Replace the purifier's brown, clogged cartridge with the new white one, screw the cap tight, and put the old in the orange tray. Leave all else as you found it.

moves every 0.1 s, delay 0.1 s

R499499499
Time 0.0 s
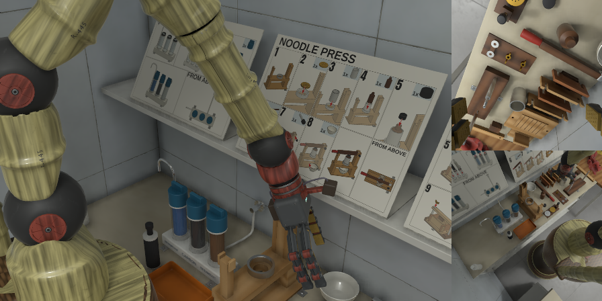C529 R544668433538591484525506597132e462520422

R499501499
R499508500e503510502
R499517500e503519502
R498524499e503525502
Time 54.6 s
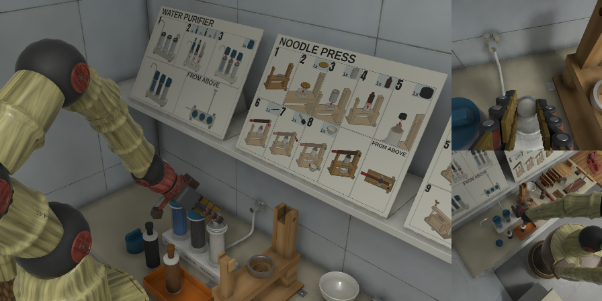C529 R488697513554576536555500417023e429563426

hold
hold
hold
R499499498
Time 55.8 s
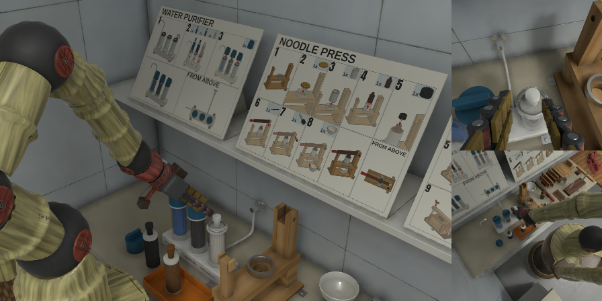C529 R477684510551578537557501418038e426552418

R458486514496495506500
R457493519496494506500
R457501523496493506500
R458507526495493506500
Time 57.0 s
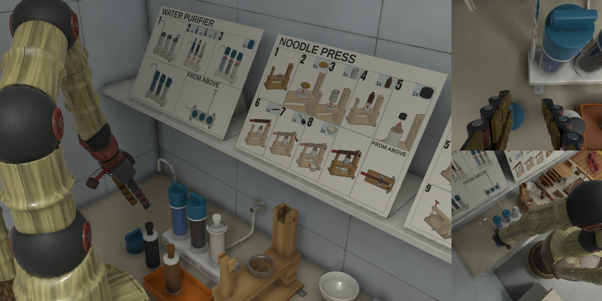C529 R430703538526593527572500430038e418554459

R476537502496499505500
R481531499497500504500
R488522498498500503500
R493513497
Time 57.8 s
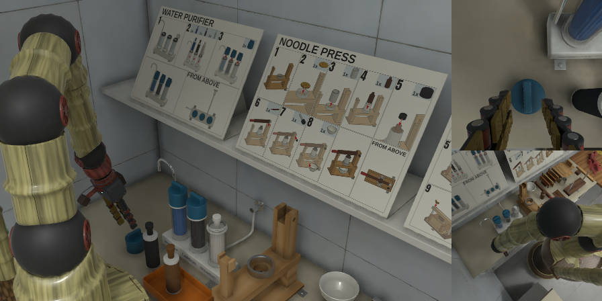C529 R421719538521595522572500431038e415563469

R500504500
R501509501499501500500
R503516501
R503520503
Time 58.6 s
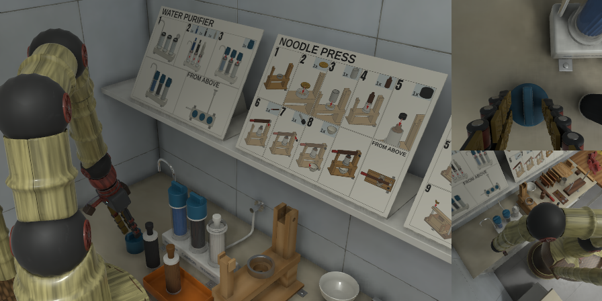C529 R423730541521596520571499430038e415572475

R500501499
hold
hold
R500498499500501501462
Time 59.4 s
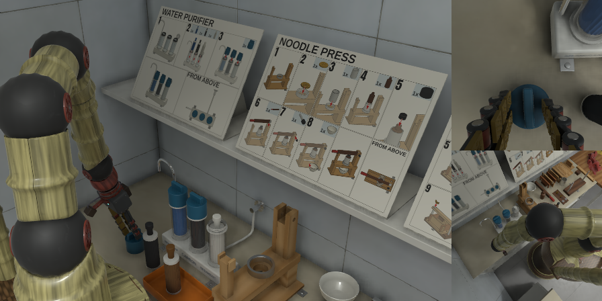C529 R423731541520596520571500430037e415573476

hold
hold
hold
hold
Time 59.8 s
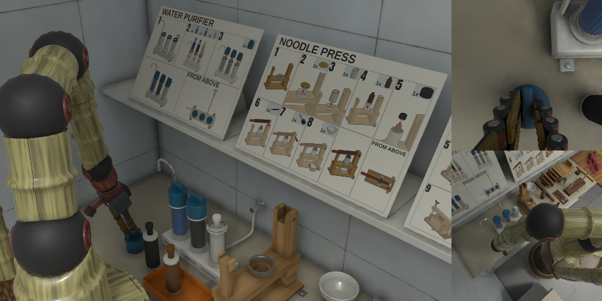C529 R423731541520596520571500430012e415573476

hold
hold
R500495498
R500489498
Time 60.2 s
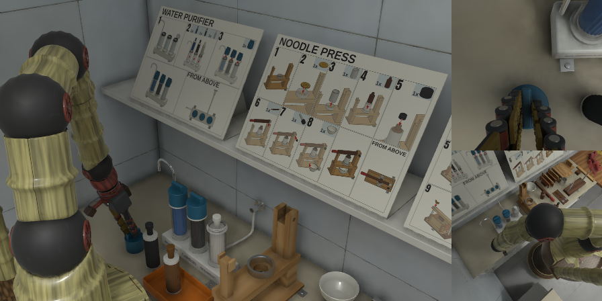C529 R423730541520596520571500430011e415572476

R501477499501499500500
R503466499500498500500
R505456500500497500500
R507451498500496500500
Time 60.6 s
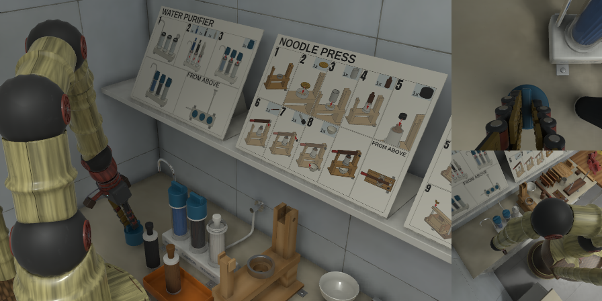C529 R424718541520596522573500432011e417563471

R510448496500495500500
R514447492499495500500
R518449487499496500500
R520451483499497500500
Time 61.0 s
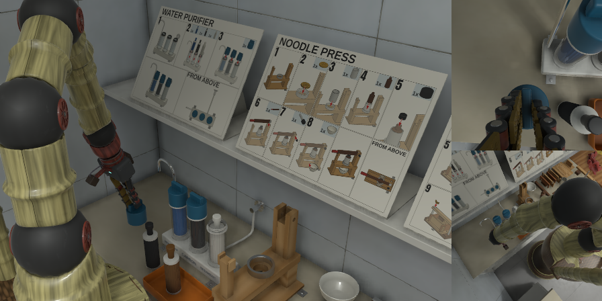C529 R430697538518596523578501437011e421547459

R524456477
R527460473
R531466469
R534471468499501499500
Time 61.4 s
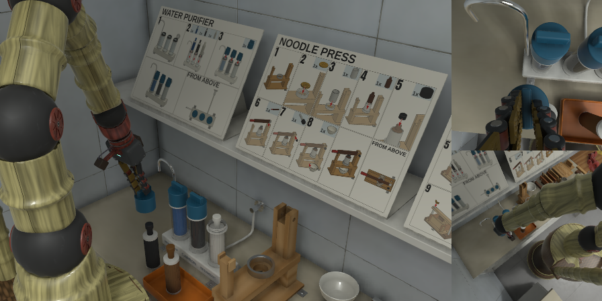C529 R440681528517596524579501438011e425536443

R537478467499502499500
R539483466499504499500
R542489467499505499500
R544493469499506499500
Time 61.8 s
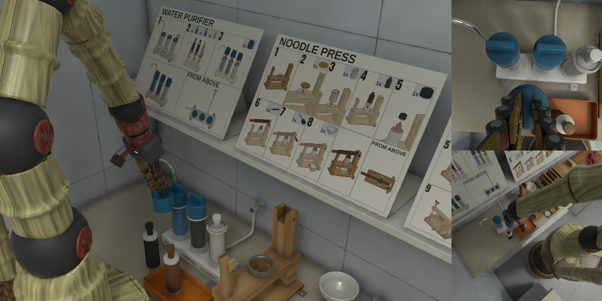C529 R454675517518596523576501436011e428531433

R548497475499506500500
R550499481499506500500
R548503490499505499500
R543504499
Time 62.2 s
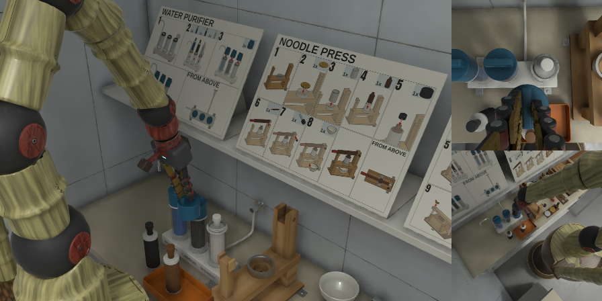C529 R476675508519596521571501429011e434530430

R533506507500502499500
R524507511
R516509510
R510510507
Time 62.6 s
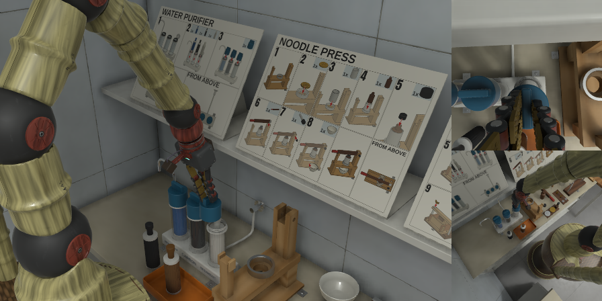C529 R486678511520596520570501428011e439532436

R506507504
R503504501
hold
hold
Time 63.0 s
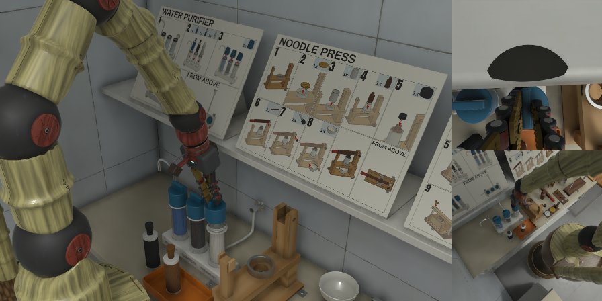C529 R489681513520596520570500428011e442534440

hold
R500501499
R501504500
R501506500500500499500
R501507500
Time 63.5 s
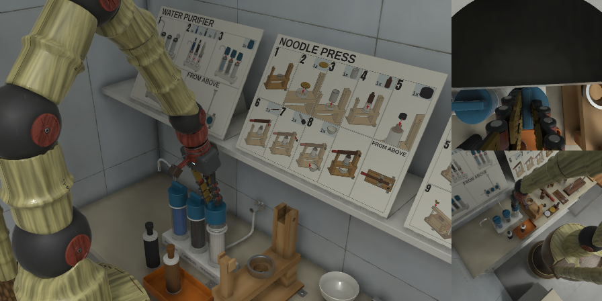C529 R489682514520596520570500428011e442535442

R500508499
R500507498
R500504498
R500502498501504501500
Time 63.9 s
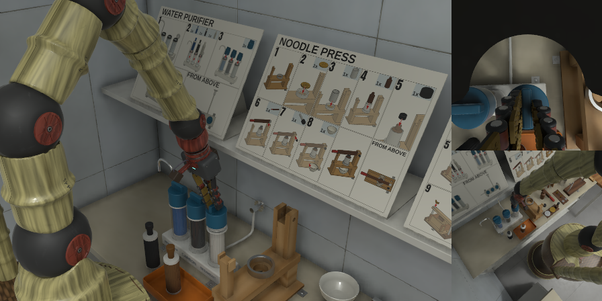C529 R489686514521596520570500428011e443537444

R500501499505521504500
R499500499508539508510
R499500499511548510500
R499500499512551511500
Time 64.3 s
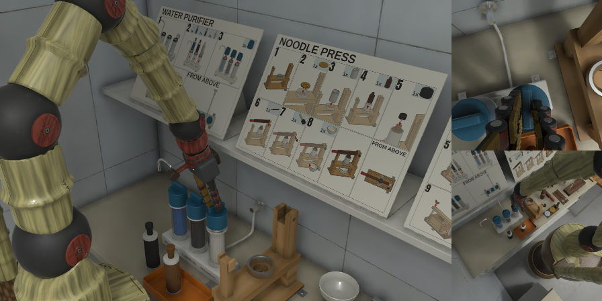C529 R489687514522596519539509408012e443539443

R499500499513552511500
R499500499513551511500
R499499499513551511496
R500498498512550511500
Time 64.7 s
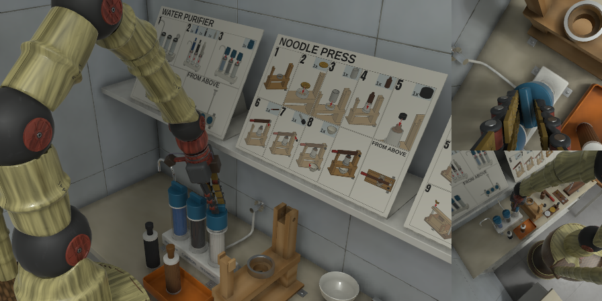C529 R489687514522596520466526410022e442541441

R500498498510542509500
R499499498507532507510
R499498498504518504500
R499495497
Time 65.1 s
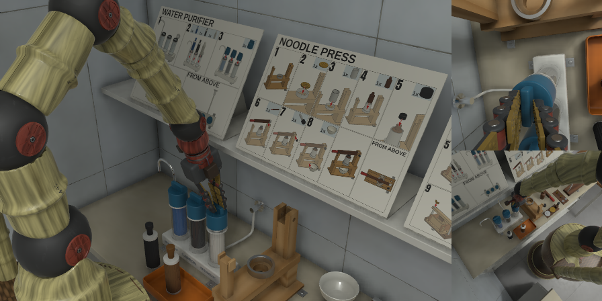C529 R489687514521596520424529442015e441542439

R497487496500496499500
R495479495498488497500
R496482496494471494500
R499492497490454491500
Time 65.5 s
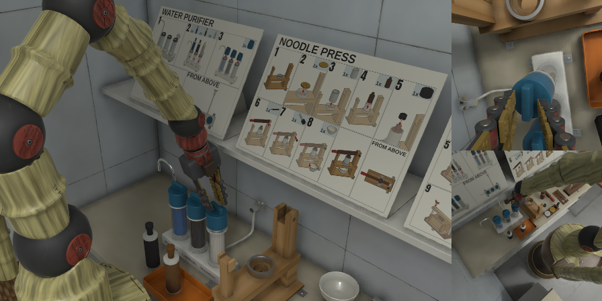C529 R488683513521596520425529441030e439540436

R501499499488446489500
R501500500488444488500
R500499499487444488500
R499498498487444488500
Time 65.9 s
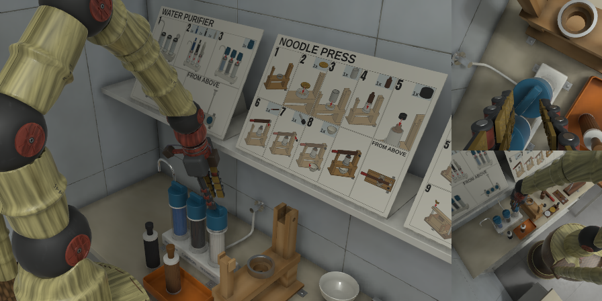C529 R488681513521596521497522402032e440537437

R499497498488445489500
R500498498488445489500
R501498499488444488500
R500499498488444488500
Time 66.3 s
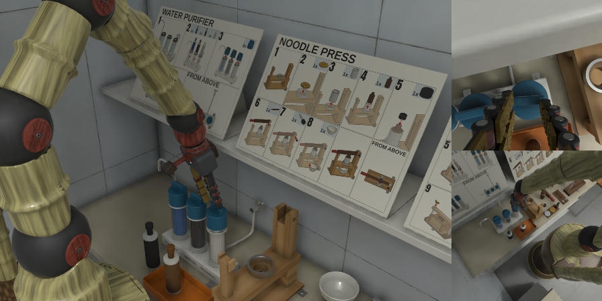C529 R488681513521596520563503422032e440536438

R499499498488444489500
R500498498488445489500
R500498499488444488500
R500500499488447488500
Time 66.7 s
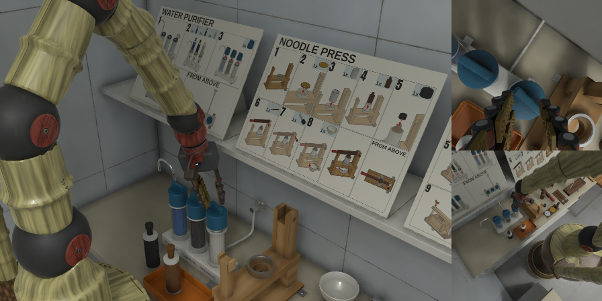C529 R488681513521596520598478502032e442534440

R502510501491460491500
R504518503495478496480
R503515502502510502500
R502504500509539508500
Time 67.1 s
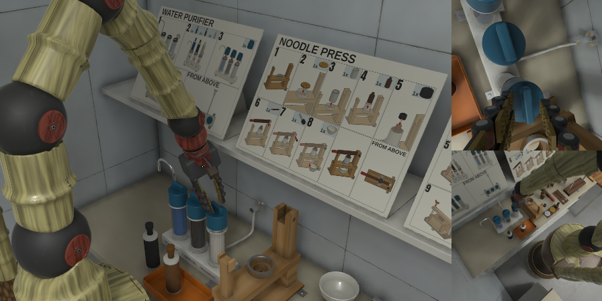C529 R489686514521596520583472548032e445536446

R500498498513553510500
R499499498513556511500
R499499499513556512500
R500499499513556512500
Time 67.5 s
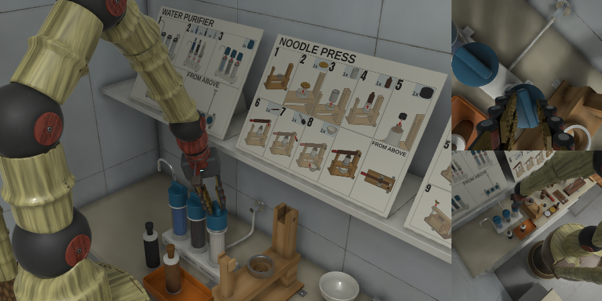C529 R489687514521596520595484475019e443538443

R499499499513556512500
R499498499512556511500
R499498499512556512500
R499498499513556512500
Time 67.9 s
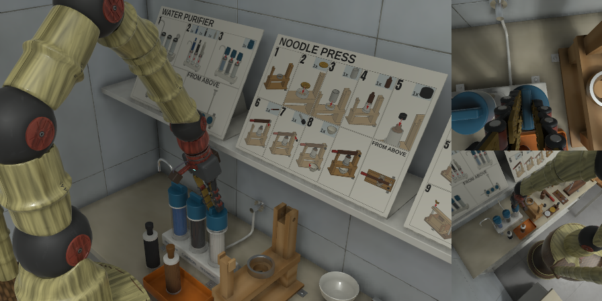C529 R490687514521596520557504418013e442540441

R499498499513556511500
R499498499513555511500
R499498499513555512500
R499498499513554511500
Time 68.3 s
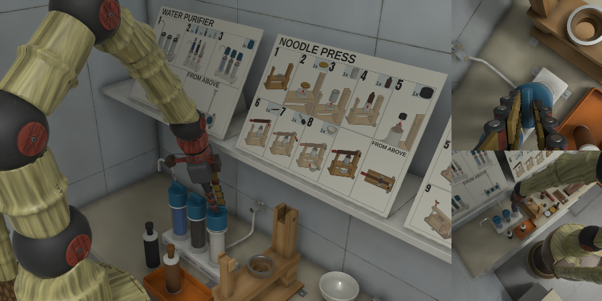C529 R490687514521596520470526408014e441542439

R499498499511546509500
R499497499508534507517
R499497499505519504500
R499496498
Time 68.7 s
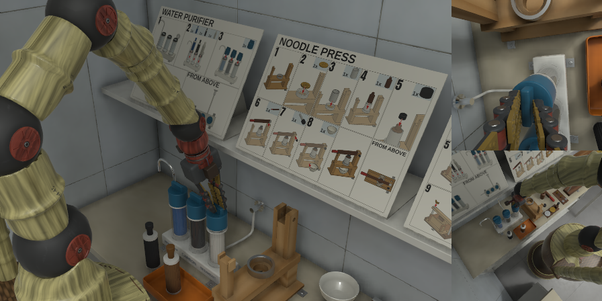C529 R489687514521596520424529442014e440544438

hold
hold
hold
hold
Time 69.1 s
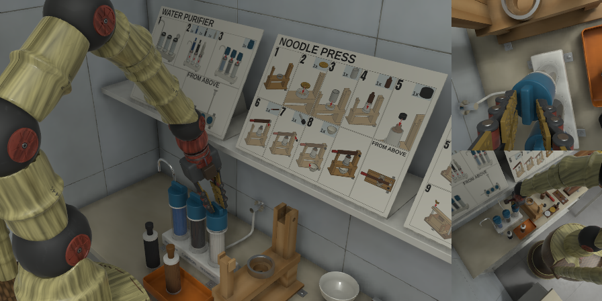C529 R489686514522596520420529447028e440543437

hold
hold
R497489497499495499500
R495481495497488498500
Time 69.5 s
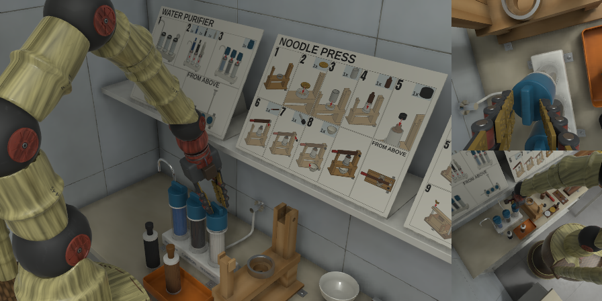C529 R489685514521596520422529445032e439543436

R496483496494471494500
R499493497490455491500
R500499499488446489500
R501500499487444489500
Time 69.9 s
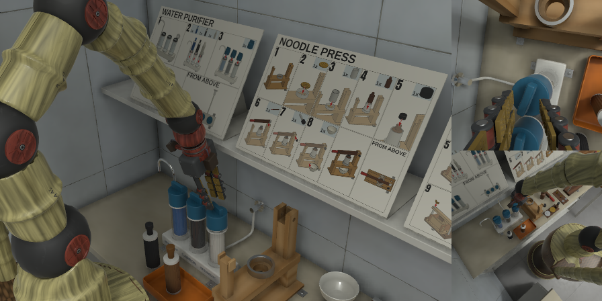C529 R488681513521596520457528414032e438540434

R500499498487444488500
R500498498488444488500
R499498498488444489500
R500498498488444489500
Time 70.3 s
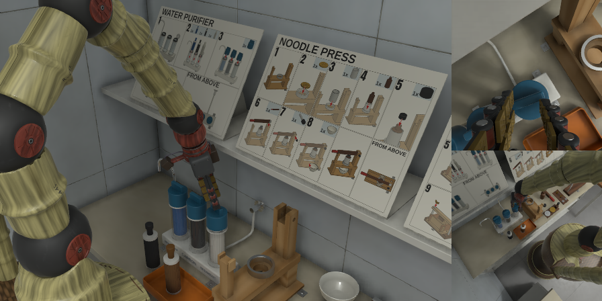C529 R488681513521596520546508412032e439538437

R500499499488445489500
R500498499488445488500
R500498499488444488500
R500498498488444488500
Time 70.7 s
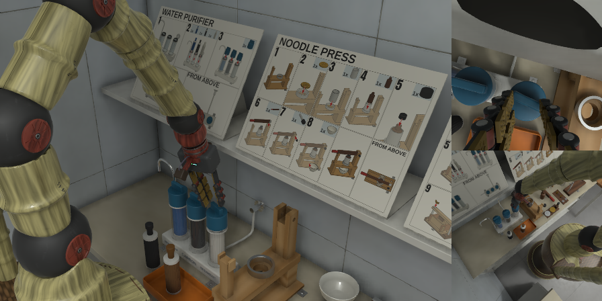C529 R488681513521596521595485472032e440536438

R500499498488444488500
R500500499488447489500
R502509501491460492500
R504518502495479495481
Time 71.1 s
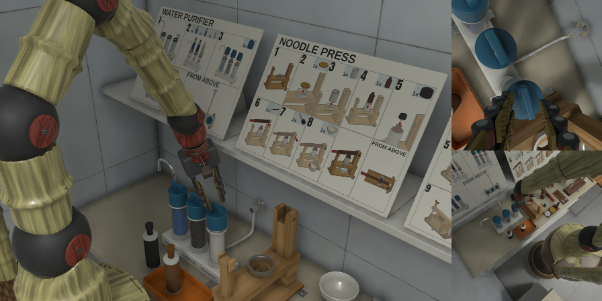C529 R488683513521596520586472544032e442535441

R503515501502510502500
R501504500509538508500
R500498499513553511500
R499499498513556511500
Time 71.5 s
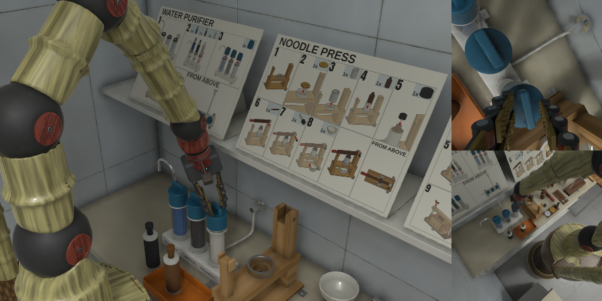C529 R489687514521596520597478505027e443538443

R500499499512556511500
R500499499512556512500
R499499499513556512500
R499498499513556511500
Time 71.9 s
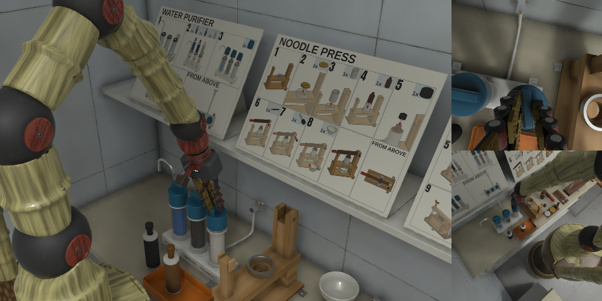C529 R490687514521596520572498431013e442541441

R499498499513556511497
R499498499513556512500
R499498499513556512500
R499498499513556512508
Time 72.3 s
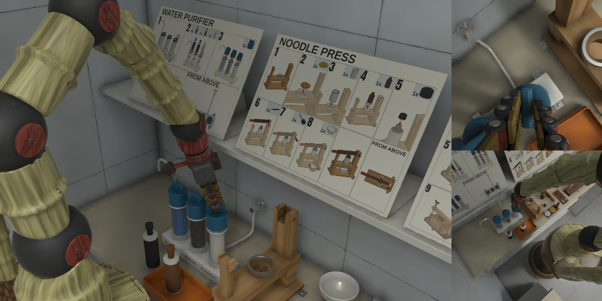C529 R489687514521596520510518402014e441542439

R499498499513555511500
R499498499513554511500
R499498499511545510500
R499497499508534507517
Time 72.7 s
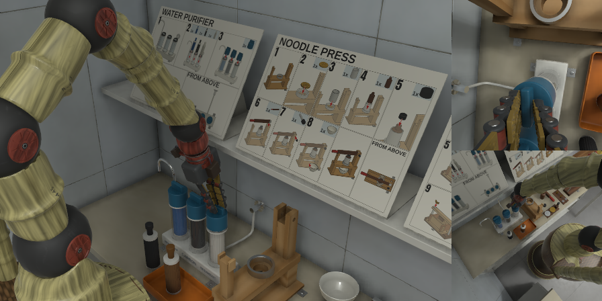C529 R489687514521596520431529433014e440545437

R499496499505519504500
R499495498502506501500
R498488496500496499500
R496481494497488498500
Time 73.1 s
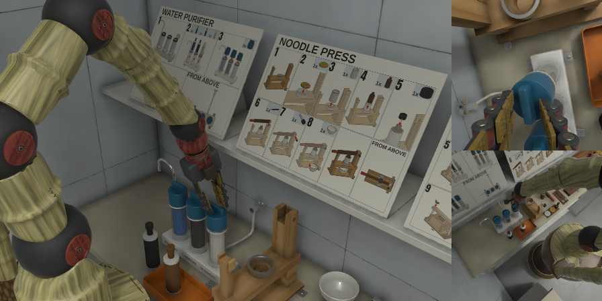C529 R489685514521596520422529445032e439544435

R496484495493471494500
R498493497490454491500
R500499499488446489500
R501499500488445489500
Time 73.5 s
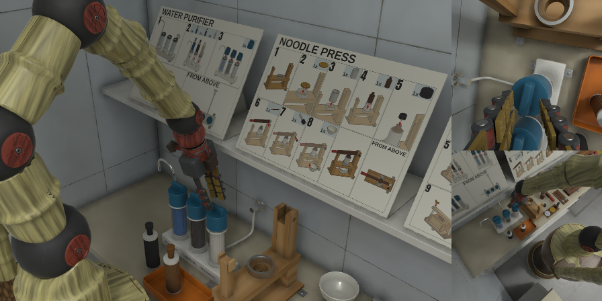C529 R488682513521596521467527409032e438541434

R500499499487444488500
R500498498488444488500
R499498497488444489500
R500498498488445489500
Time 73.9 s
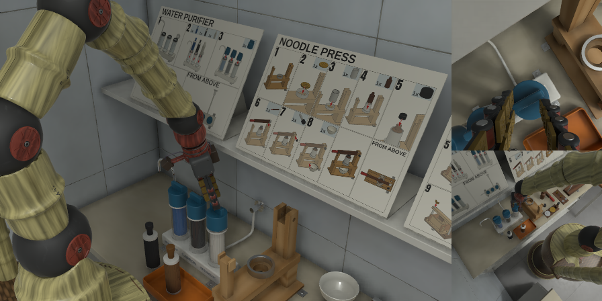C529 R488682513521596520546509412032e439539436

R500499499488444488500
R500499499488444488500
R500499498487444488500
R500498499488445488500
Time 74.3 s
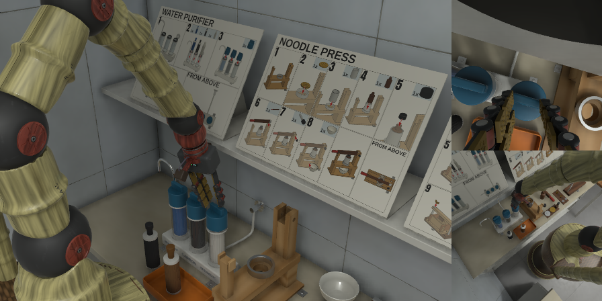C529 R488682513521596520592488463032e440538437

R500498499488445489500
R500500498488447489500
R502509500491459491500
R504518502495478495481
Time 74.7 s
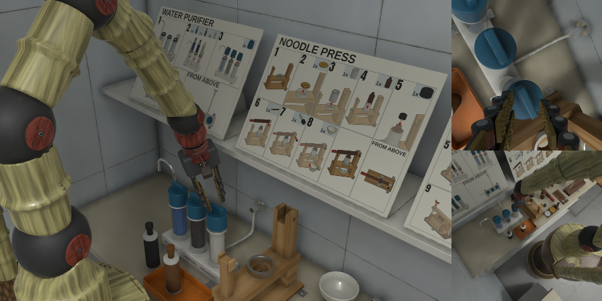C529 R488683513521596520585472544032e442536440

R503515502502510502500
R501505500509539508500
R500498499513554511500
R500499498513556511500
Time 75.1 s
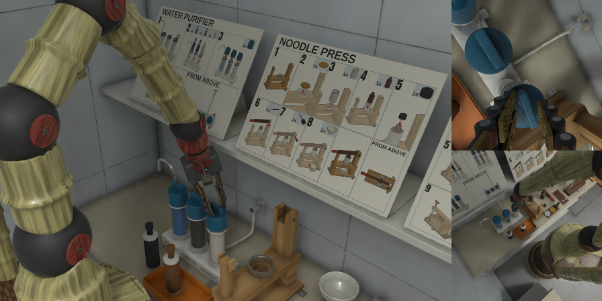C529 R489687514521596520596476515024e443539443

R500499498513556511500
R499499498513556512500
R498499498513556512500
R498499499513556512500
